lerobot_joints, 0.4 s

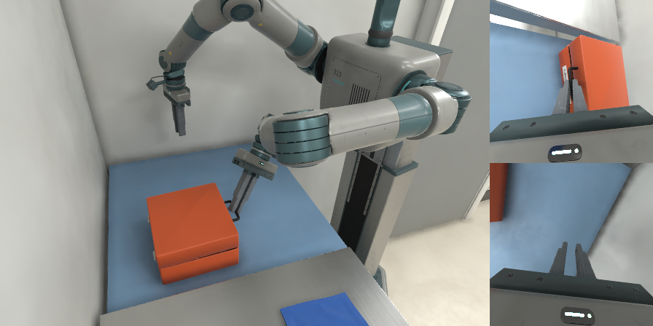R joints 126 -16 137 112 64 49 106, 540 -384 167, 0 0 -100, 4 -100 0, 21. L joints 96 3 -116 124 -123 99 32, 530 15 100, 61 23 -76, 79 -14 59, 8. Torso joints 748. Base. Camera 868 632 749, -42 -71 -57, -86 50 2
{"right_j1.pos": 125.8, "right_j2.pos": -16.0, "right_j3.pos": 136.5, "right_j4.pos": 112.4, "right_j5.pos": 63.6, "right_j6.pos": 49.1, "right_j7.pos": 105.8, "right_grip.pos": 16, "left_j1.pos": 96.1, "left_j2.pos": 2.7, "left_j3.pos": -116.1, "left_j4.pos": 123.6, "left_j5.pos": -123.4, "left_j6.pos": 98.8, "left_j7.pos": 31.7, "left_grip.pos": 6, "t1.pos": 747.8, "forward.pos": 0.0, "left.pos": 0.0, "turn_left.pos": 0.0}

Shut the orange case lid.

{"right_j1.pos": 125.8, "right_j2.pos": -16.0, "right_j3.pos": 136.5, "right_j4.pos": 112.4, "right_j5.pos": 63.6, "right_j6.pos": 49.1, "right_j7.pos": 105.8, "right_grip.pos": 16, "left_j1.pos": 95.1, "left_j2.pos": 2.2, "left_j3.pos": -116.8, "left_j4.pos": 123.1, "left_j5.pos": -123.9, "left_j6.pos": 98.8, "left_j7.pos": 31.9, "left_grip.pos": 4, "t1.pos": 747.7, "forward.pos": -0.2, "left.pos": 0.0, "turn_left.pos": 0.0}
